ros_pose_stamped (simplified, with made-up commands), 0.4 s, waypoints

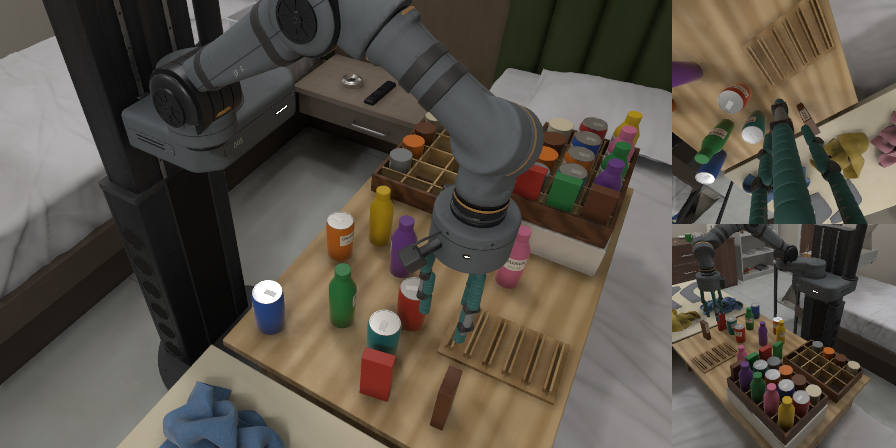R 616 -124 956, -1 1 -100, 98 22 -1, 58. Base. Camera 719 -603 1562, -38 62 -69, 85 53 0
pose: {position: {x: 0.6164, y: -0.1238, z: 0.9560}, orientation: {x: -0.625, y: -0.781, z: 0.000, w: 0.007}}
gripper: {position: 0.0581}
base: {forward: 0.0000, left: 0.0000, turn_left: 0.000}

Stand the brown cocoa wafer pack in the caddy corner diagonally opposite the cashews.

pose: {position: {x: 0.6602, y: -0.1891, z: 0.9360}, orientation: {x: -0.678, y: -0.735, z: 0.000, w: 0.001}}
gripper: {position: 0.0552}
base: {forward: 0.0000, left: -0.0001, turn_left: 0.000}
